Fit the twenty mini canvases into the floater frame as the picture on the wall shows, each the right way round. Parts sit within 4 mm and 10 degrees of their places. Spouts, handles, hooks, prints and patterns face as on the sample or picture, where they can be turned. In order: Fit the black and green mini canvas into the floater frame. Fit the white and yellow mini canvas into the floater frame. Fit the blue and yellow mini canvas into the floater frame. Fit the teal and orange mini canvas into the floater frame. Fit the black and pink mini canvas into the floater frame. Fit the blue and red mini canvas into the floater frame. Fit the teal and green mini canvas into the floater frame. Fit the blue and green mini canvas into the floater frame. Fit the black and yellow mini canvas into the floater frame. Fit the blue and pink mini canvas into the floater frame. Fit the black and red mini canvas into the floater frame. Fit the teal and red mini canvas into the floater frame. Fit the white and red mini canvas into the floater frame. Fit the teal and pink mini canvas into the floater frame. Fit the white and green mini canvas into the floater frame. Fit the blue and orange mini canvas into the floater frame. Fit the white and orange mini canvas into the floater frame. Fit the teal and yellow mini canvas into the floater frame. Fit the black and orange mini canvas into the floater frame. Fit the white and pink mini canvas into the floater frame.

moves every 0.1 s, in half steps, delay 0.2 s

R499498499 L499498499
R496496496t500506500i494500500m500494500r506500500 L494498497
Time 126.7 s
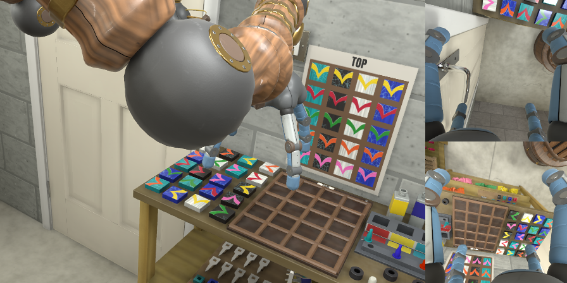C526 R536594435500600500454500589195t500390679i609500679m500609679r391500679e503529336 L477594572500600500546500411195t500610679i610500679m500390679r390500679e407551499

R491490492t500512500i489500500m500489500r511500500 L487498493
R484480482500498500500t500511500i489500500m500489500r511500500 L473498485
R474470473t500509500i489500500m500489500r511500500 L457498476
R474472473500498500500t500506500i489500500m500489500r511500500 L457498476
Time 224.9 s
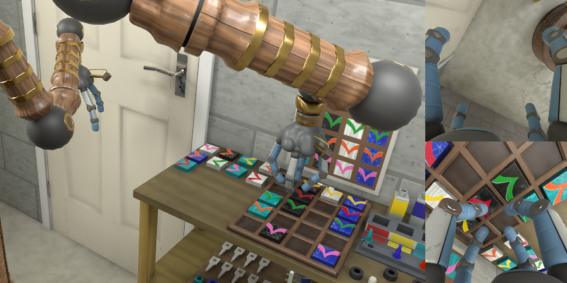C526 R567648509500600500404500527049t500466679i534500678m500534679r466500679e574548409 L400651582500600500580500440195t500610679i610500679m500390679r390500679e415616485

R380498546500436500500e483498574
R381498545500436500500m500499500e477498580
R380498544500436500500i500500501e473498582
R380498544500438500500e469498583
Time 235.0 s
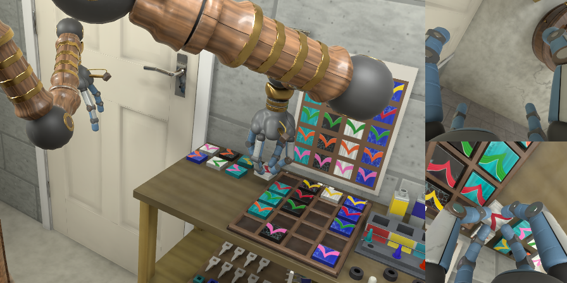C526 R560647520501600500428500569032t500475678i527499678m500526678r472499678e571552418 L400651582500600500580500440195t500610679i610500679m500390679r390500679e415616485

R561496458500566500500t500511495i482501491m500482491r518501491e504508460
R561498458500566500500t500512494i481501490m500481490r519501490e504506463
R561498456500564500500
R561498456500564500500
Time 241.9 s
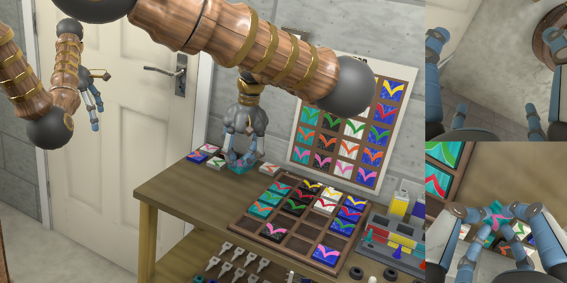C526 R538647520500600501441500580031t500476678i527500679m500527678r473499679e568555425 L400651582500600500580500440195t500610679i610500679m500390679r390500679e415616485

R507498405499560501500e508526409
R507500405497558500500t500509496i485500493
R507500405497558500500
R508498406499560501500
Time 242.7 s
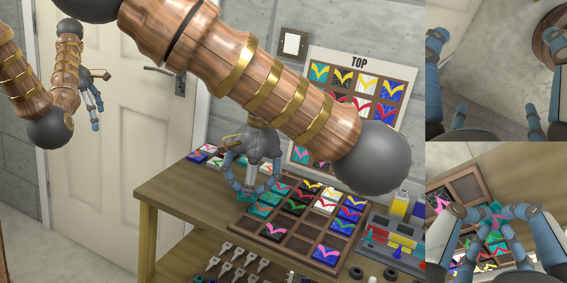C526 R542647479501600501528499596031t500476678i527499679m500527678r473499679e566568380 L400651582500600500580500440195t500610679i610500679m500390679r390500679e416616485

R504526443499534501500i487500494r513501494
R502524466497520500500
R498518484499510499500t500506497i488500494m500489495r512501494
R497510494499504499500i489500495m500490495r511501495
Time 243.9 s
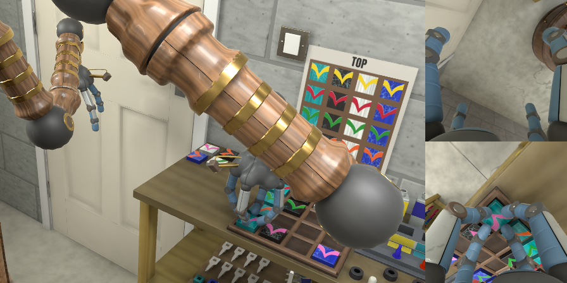C526 R543655469500600500549500587032t500475678i527500679m500527678r473499679e560575366 L400651582500600500580500440195t500610679i610500679m500390679r390500679e416616485

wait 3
R496498499
hold
R497498500
hold
hold
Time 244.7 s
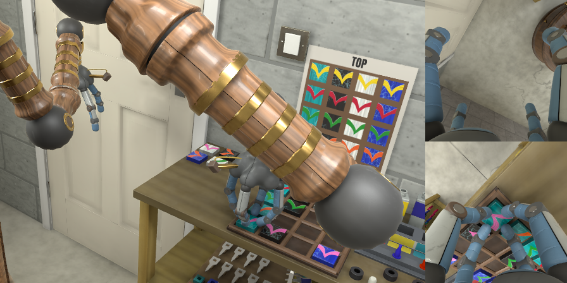C526 R543655469500600500549500587032t500475678i527500679m500527678r473499679e559575366 L400651582500600500580500440195t500610679i610500679m500390679r390500679e416616485

R497500500t500505497
Rt500502499i494500497m500494497r507501497
Rt500496500i501501499m500502499r499501499
R497494500t500492501i506501500m500507500r494501500
R496486507t500491501i507501500m500508501r493501500
R492478517i506500501
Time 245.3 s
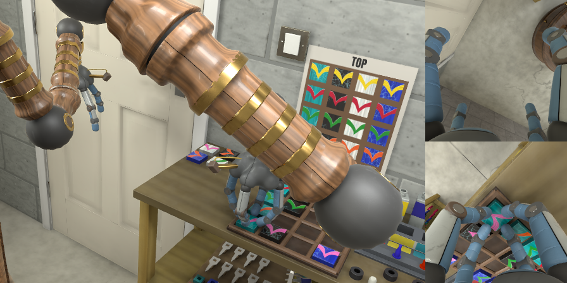C526 R543655469500600500549500587034t500474678i527500678m500527678r473500678e559575367 L400651582500600500580500440195t500610679i610500679m500390679r390500679e416616485

R486472539
R481470559m500501500e515498569
R474478583e513502594
R471488599500502500500e505508609
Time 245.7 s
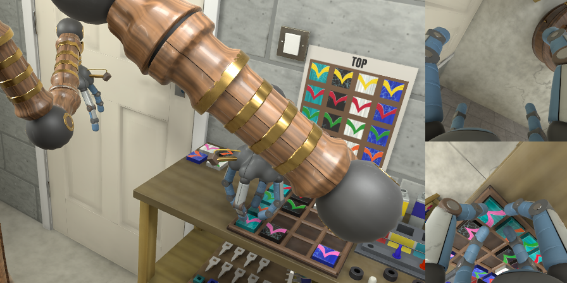C526 R540649477500600500549500587049t500466679i534500679m500534679r466500679e562574375 L400651582500600500580500440195t500610679i610500679m500390679r390500679e416616485

R467496606e498510613
R467498606e492508613
R467498603e488504612
R468498604e485498609
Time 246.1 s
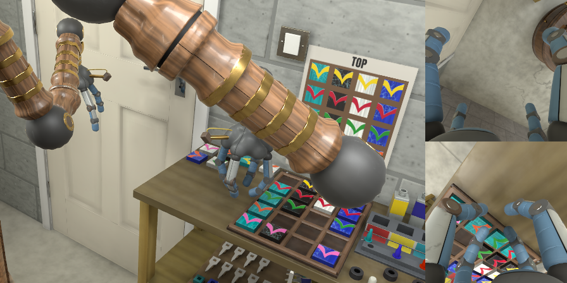C526 R534648500499600499550501587049t500466679i534500679m500534679r466500679e562576400 L400651582500600500580500440195t500610679i610500679m500390679r390500679e415616485

R469498606e479494607
R468500604e474490607
R468504604e468490604
R471512601504502498500e462492599
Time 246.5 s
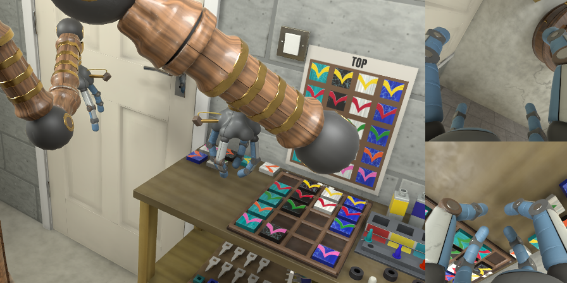C526 R529648520499600499550501587049t500466679i534500679m500534679r466500679e558574424 L400651582500600500580500440195t500610679i610500679m500390679r390500679e415616485

R476522584e463494580
R482530563
R491526536
R498518514
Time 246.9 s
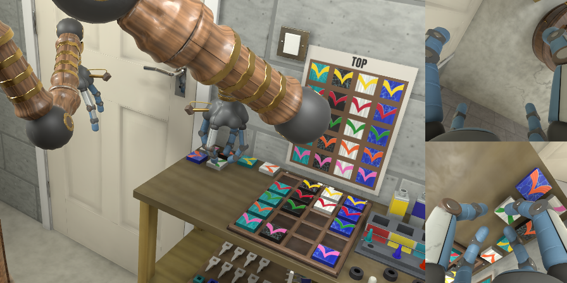C526 R522653542500600499551501586049t500466679i534500679m500534679r466500679e550573442 L400651582500600500580500440195t500610679i610500679m500390679r390500679e415616485

R502508504
hold
hold
R500498497500500500500
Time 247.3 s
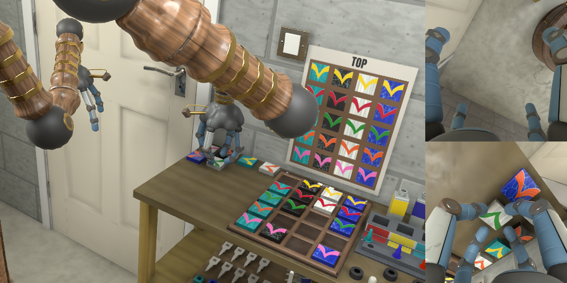C526 R522656544500600500551500586049t500466679i534500679m500534679r466500679e548574444 L400651582500600500580500440195t500610679i610500679m500390679r390500679e415616485

R500500497t500502500i497500500m500498500r502500500
R500506497t500505500i495500500m500495500r505500500
R500510497i495500500
R499508499t500505500i495500500m500495500r505500500
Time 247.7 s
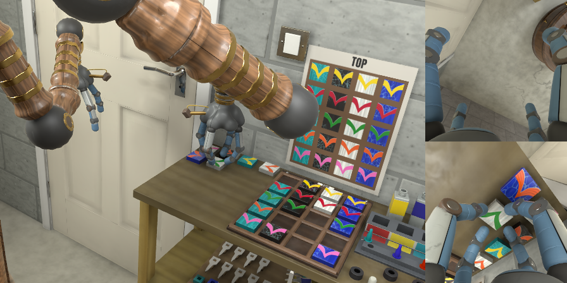C526 R522657544500600500551500586043t500469679i531500679m500532679r469500679e548574444 L400651582500600500580500440195t500610679i610500679m500390679r390500679e415616485

R499502499t500505500i495500500m500495500r505500500
Rt500502499i496500498m500496498r504500498
Rt500506497i490500496m500491496r510500496
Rt500506497i489500495m500490495r511500495
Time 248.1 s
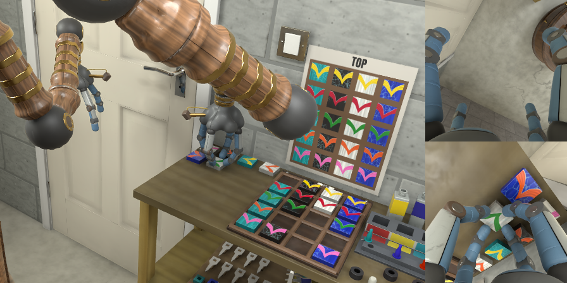C526 R522657544500600500551500586033t500474678i527500678m500527678r472500678e548575444 L400651582500600500580500440195t500610679i610500679m500390679r390500679e415616485

Rt500506498i489500496m500490496r511500496
R498496496t500506498i487500495m500489495r512500495
R501488496i486500494m500487495r513500494
R504474493500496500500t500507496i485500493m500487494r515500493
R512462487500490500500t500507496i486500493r514500493
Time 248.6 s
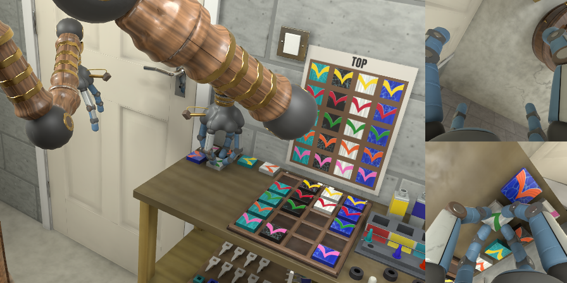C526 R522656544500600500551500586032t500475678i527500679m500526678r473500679e548574443 L400651582500600500580500440195t500610679i610500679m500390679r390500679e415616485

R529460469500480500500t500507497i487501494m500489495r513501494e532476478
R545462455500468500500r512501494e543472460
R563470439500456500500r513501494e546474442
R574482427500448500500t500508496i486501493m500487494r514500493e547474429
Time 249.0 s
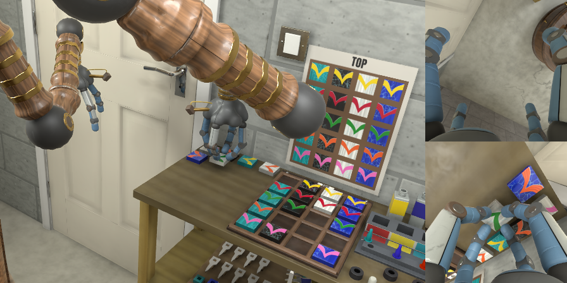C526 R528648538500600500537500593031t500475678i527499679m500526678r473500679e555570437 L400651582500600500580500440195t500610679i610500679m500390679r390500679e416616485

R581490422499446501500i485500493r515500493e546474425
R580496421497446500500e540474425
R580498421499446499500i486501493r514500493e536472424
R581498422499444499500e532470425
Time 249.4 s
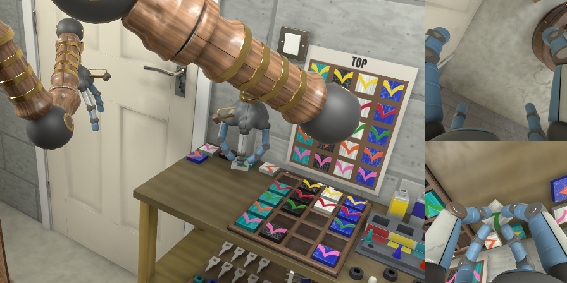C526 R543646524500600501503499600031t500475678i527499679m500526678r473500679e565565419 L400651582500600500580500440195t500610679i610500679m500390679r390500679e416616485

R581498422497444500500t500507497m500488495r513500494e527470430
R580498424497444500500e523468431
R578498422500444500500i487500494m500489495e520468431
R578498422500446500500t500506497r512501494e518466432
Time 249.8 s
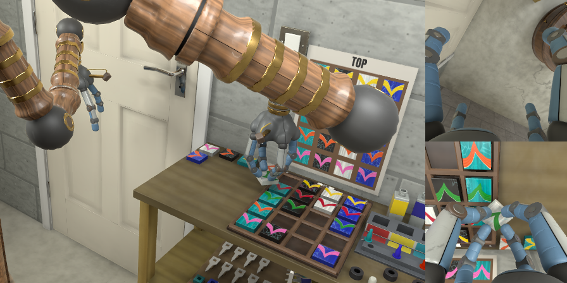C526 R561646507500600500461500592031t500475678i527499679m500526678r473499679e571558402 L400651582500600500580500440195t500610679i610500679m500390679r390500679e415616485

R578502422497446500500i488500494m500490495r512501495
R575506425497446500500t500505497i489501494m500491495r511501495
R563516439500456500500i489501495m500491496
R545524455499466499500i490501495r510501495
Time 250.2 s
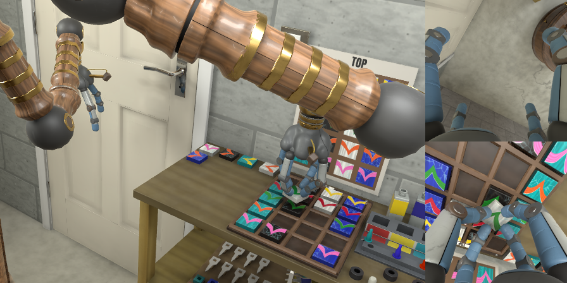C526 R578647490500600500427500568031t500475678i527499679m500526679r473499679e574551386 L400651582500600500580500440195t500610679i610500679m500390679r390500679e416616485

R526524472499480499500t500506497i488500494m500490495r512501494e500498492
R509516487500490497500t500507497i487500494m500489494r513500494
R503508494t500506497i488500494m500490495r512500494
R499500499500500500500t500505498i490501496m500492496r510501496
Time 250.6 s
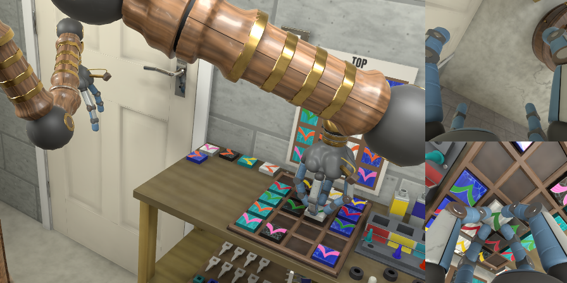C526 R587652481500600500414500551031t500475678i527500679m500526679r473500679e574551382 L400651582500600500580500440195t500610679i610500679m500390679r390500679e416616485

hold
hold
R497502500t500504498i491500496r509501496
R496506502m500493497
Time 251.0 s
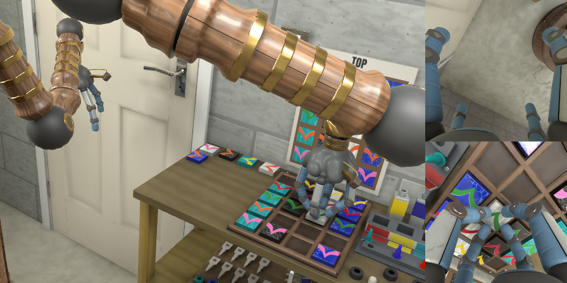C526 R588653480500600500413500550031t500475678i527500679m500526679r473500679e574551382 L400651582500600500580500440195t500610679i610500679m500390679r390500679e416616485

R496508502t500503498i492500496m500494497r508500496
R496506502
hold
Rt500504498i491501496m500493497
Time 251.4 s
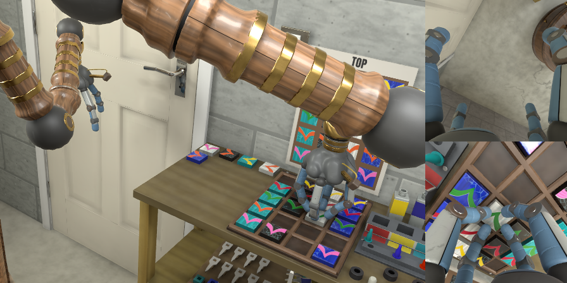C526 R587655481500600500414500550032t500475678i527499679m500526678r473499679e574552382 L400651582500600500580500440195t500610679i610500679m500390679r390500679e416616485

Rt500505498i490501495m500492496r510501495
Rm500491496
R499498499
R499500499t500502498i494501496m500495497r506501496
Rt500496500i501501499m500502499r499501499
R497498500t500492501i506501500m500507500r494501500
R496494502t500492501i507501500m500508501r493501500
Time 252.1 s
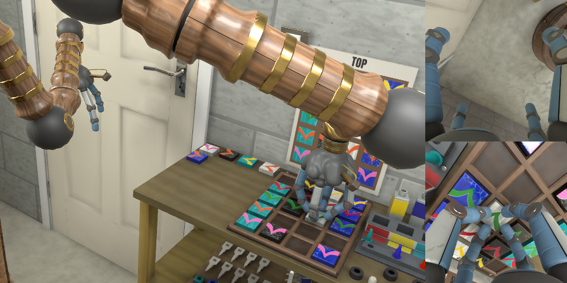C526 R587655481500600500414500550032t500475678i527499679m500526678r472499679e573553382 L400651582500600500580500440195t500610679i610500679m500390679r390500679e416616485

R490484505r494500501
R482476510t500498500r498500500
R465470525
R448470541e505490538
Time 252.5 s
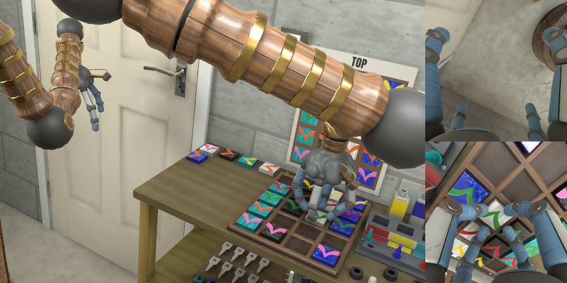C526 R586653482500600500414500550047t500467679i533500678m500533679r466500679e574552383 L400651582500600500580500440195t500610679i610500679m500390679r390500679e416616485

R428480559e503498558
R416490569e498508572
R409496574e491518580
R409496577e489516582
